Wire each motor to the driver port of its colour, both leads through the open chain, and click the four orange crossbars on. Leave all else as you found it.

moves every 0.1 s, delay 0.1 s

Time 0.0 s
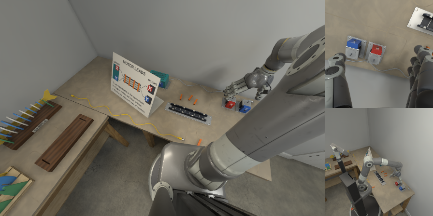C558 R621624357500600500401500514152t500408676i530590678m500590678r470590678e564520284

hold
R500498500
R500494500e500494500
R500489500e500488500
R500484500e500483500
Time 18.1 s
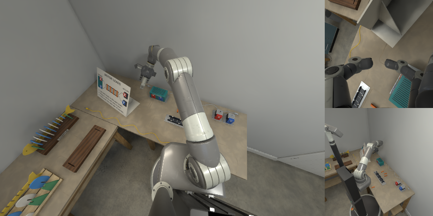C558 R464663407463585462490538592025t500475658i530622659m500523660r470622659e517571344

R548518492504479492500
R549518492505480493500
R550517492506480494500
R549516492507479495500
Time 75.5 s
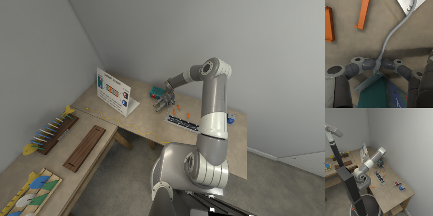C558 R512718400495600498408494462009t500481656i530619662m500513658r470621660e558576350

R499497500t500513494i500492506m500481490r500492506
R500494500i500492506r500492506
R501489500t500514493i500492505m500481490r500492505
R501486500i500494504r500492505
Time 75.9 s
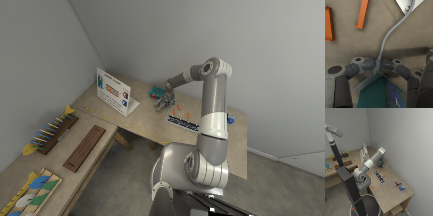C558 R512716400495600498408494462007t500482657i530611668m500512659r470612667e559574349

R501484500i500498501r500492505
R501483501i500497502r500492505
R501489501t500513492r500492505
hold
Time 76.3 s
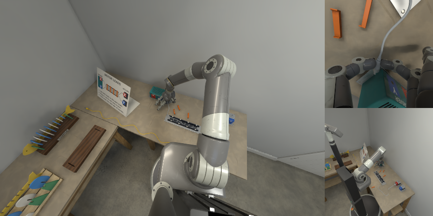C558 R513709401495600498408494462007t500482657i530605672m500513659r470602673e559570347

R500500500
Rt500514492m500479488r500499500
R498499500500501499500
R489500500501505498500
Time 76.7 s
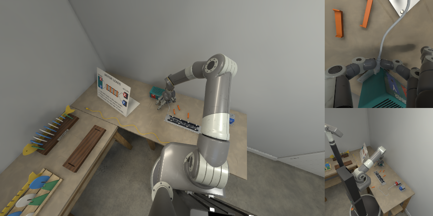C558 R513709401495600498408494462006t500483657i530603673m500512659r470598675e559570347

R478500500501511497500r500498501
R467500500501516495500
R460500501501520494500
R452499504502521494500
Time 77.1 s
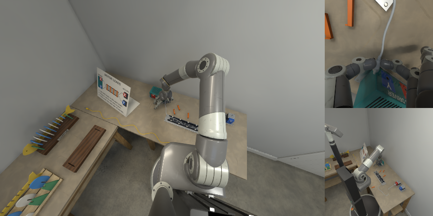C558 R503710400501600499402500482008t500481659i530603673m500512660r470596676e544570349

R450500505501521493500
R456502501500521493500
R458501502500521494500
R460502505499521494500
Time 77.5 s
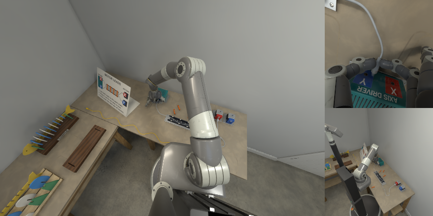C558 R483710402510599498402510515006t500482658i530603673m500512660r470596676e522576348

R465503509499519494500
R483503515499511496500
R500502519500504499500
R506503513
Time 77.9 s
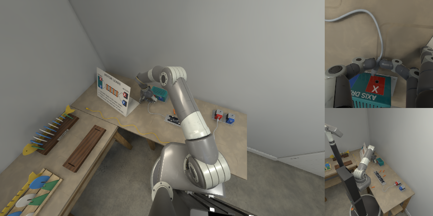C558 R471710407516599494409517537006t500482658i530603673m500512660r470596676e512586349

hold
R502502500
hold
R502502500499497499500
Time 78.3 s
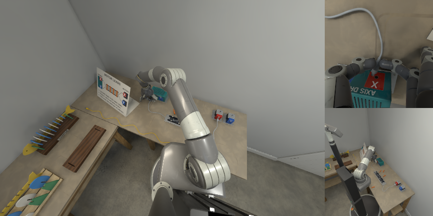C558 R472711409515599494409516537006t500482658i530603673m500512660r470597676e513586349

R503503499496485500500e505506503
R503504498494474500500
R504504499495480500500
R503504500497492499500
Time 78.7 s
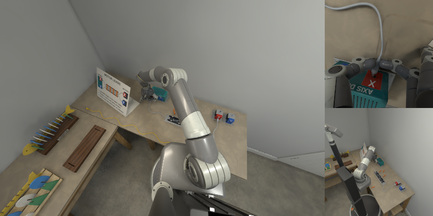C558 R472710409515599494402516514006t500482658i530603673m500512660r470598675e514587350

R503504502
R504504503
R504504504
R504504504
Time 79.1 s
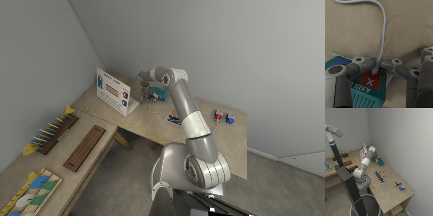C558 R473711410515599494402515511006t500482658i530603673m500512660r470599675e515588351

hold
R504505502
R504505503
R504505503
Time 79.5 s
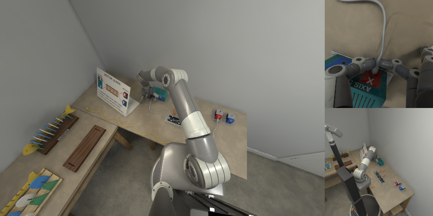C558 R473711412514599494402515510006t500482658i530603673m500512660r470600674e515589351

R504504503
R505503504
R506503507
R507503510
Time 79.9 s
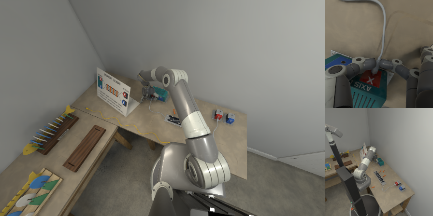C558 R474711412514599493402515510006t500483658i530603673m500512660r470600674e515590352

R508503512i500501499m500479486r500496501
R508504513
R508503513
R509503513i500498501r500494503
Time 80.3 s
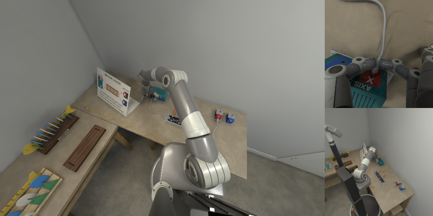C558 R474711413514599493402514510006t500483658i530604673m500512660r470600673e515591353

R508503512
R508503509i500496502r500494503
R506503506
R504503504
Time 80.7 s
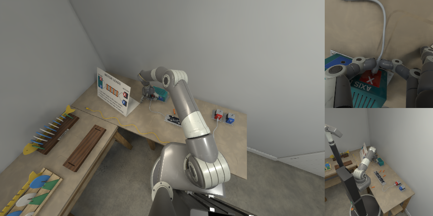C558 R474711413514599493402515511006t500483658i530601674m500512660r470601673e515590352

R505503504i500498501
hold
hold
R504501506500500499500
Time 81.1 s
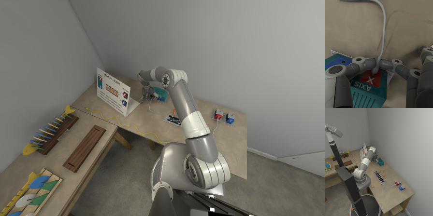C558 R473711412514599494402515511006t500483658i530599675m500512660r470601673e515590352

R503499508500500500500
R504498510
R506498511
R507500513
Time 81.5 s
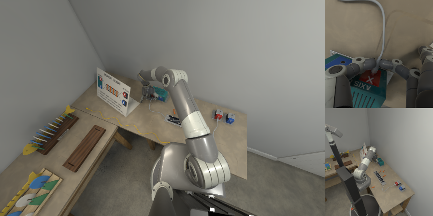C558 R473710413514599493402514511006t500483658i530599675m500512660r470597675e515590352

R507501514
R507500514
R507499514501499499500
hold
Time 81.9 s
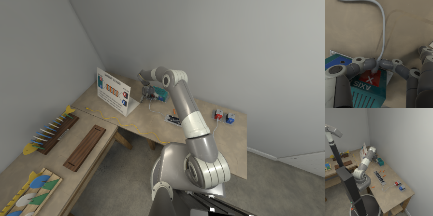C558 R473711413513599493402514512006t500483658i530599675m500512660r470597675e516590352

hold
R506499511
R505499508
R504499506
R503499504
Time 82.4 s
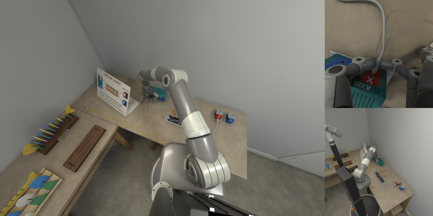C558 R473711412513599493402514512006t500483658i530599675m500512660r470597675e515589352

hold
hold
R502500501
R501500497
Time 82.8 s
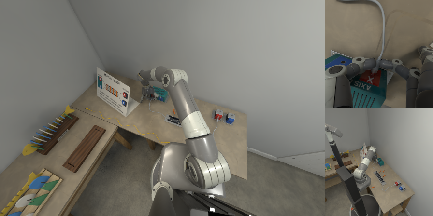C558 R473710412514599494402514512006t500483658i530599675m500512660r470596675e515589351

R499500493
R498500491t500511493i500498501m500483489r500497501
R498500493r500498501
Rt500510494m500484490
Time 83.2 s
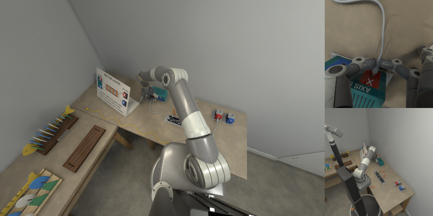C558 R472710409514599494402514511006t500483658i530598675m500512660r470594676e515587350

Rm500485490
Rt500511493m500483489
Rt500510494m500485490
Rt500511493m500483489
R501501500499501499500t500513492m500480487
R501501498500503497500t500514492m500479486
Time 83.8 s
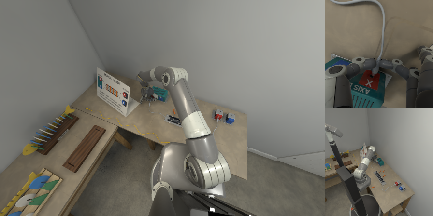C558 R472710409514599494402514511006t500483658i530597676m500512660r470594676e515587350

R502501499500503497500
R503501502499502498500r500499501
R504502504
R504502505
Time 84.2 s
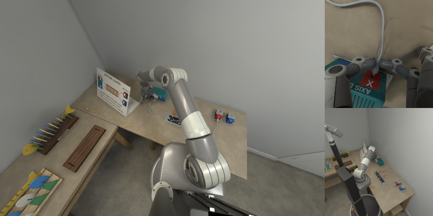C558 R473710409515599493402516514006t500483658i530597676m500512660r470597675e514587350

R503502505
R502502505
R502502504
R502502503
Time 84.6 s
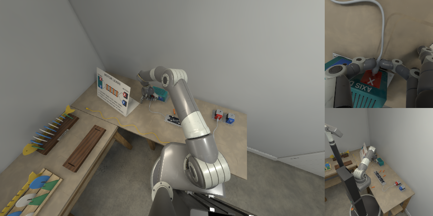C558 R473710411515599493402516514006t500483658i530597676m500512660r470598675e514589351

R503503502
R503503503
R503502503
R503502504
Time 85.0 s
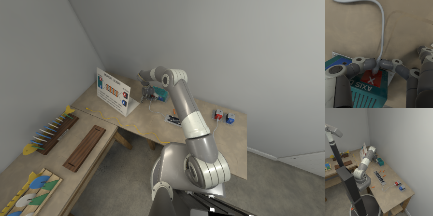C558 R473710412515599493402515514006t500483658i530597676m500512660r470598675e515589351

R504501505
R505501508
R506501510
R507502512
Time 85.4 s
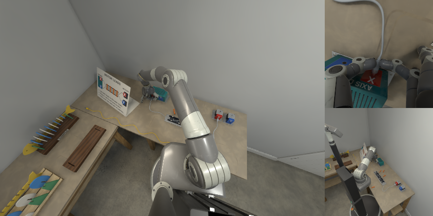C558 R474710412514599493402515514006t500483658i530597676m500512660r470598675e515590352

R507502513
R508501514
R507501513
R507501510
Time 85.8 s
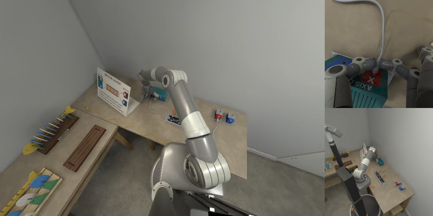C558 R474710413514599492402515514006t500483658i530597676m500512660r470598675e515590352

R506501508
R504501505
R503501504
R503501504
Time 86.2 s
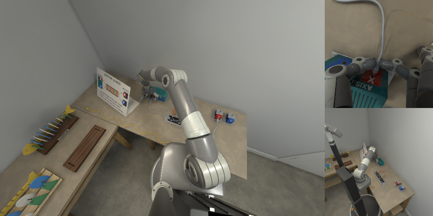C558 R474710412515599493402515514006t500483658i530597676m500512660r470598675e515589351

hold
hold
R504500506500500499500
R503499508500500500500
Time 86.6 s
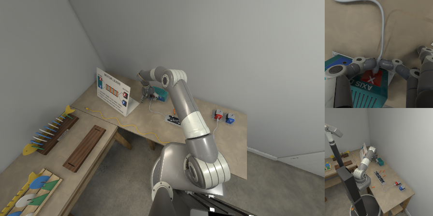C558 R474710412514599493402515514006t500483658i530597676m500512660r470598675e515589351

R504498510
R505498511
R506499513
R506500514
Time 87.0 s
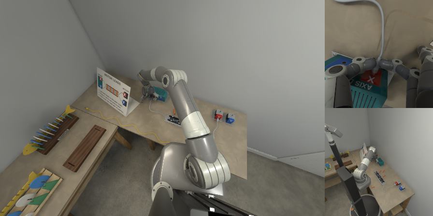C558 R474710413514599492402515514006t500483658i530597676m500512660r470597676e515590352

hold
R506499514
hold
hold
R506499511
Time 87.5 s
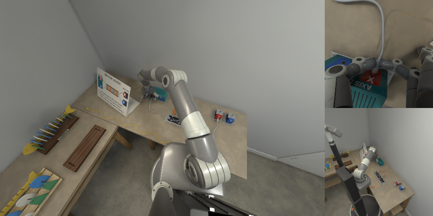C558 R473710413514599492402515514006t500483658i530597676m500512660r470596676e515590352

R504499508
R503499506
R503499504
R503499504
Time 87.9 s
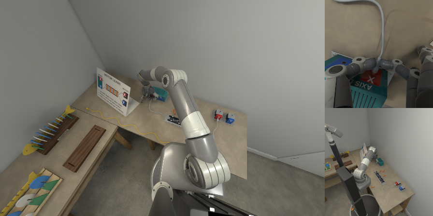C558 R473710412514599493402515514006t500483658i530597676m500512660r470596676e515589351

hold
hold
R501499501
R499499497
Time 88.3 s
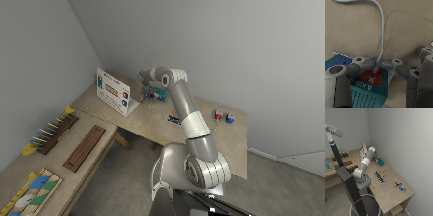C558 R473710412514599493402515514006t500483658i530597676m500512660r470596676e515589351

R498500493
R497500491t500512492m500482488e503497500
R498500494t500513492m500480487e503498500
R500500498m500479486
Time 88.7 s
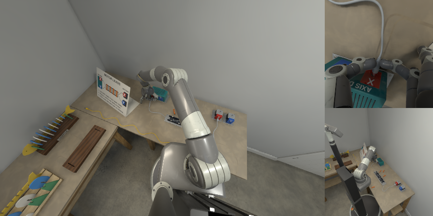C558 R472710409514599493402515514006t500483658i530597676m500512660r470595676e515587351

hold
hold
R500502499500501499500
R501503499500503498500
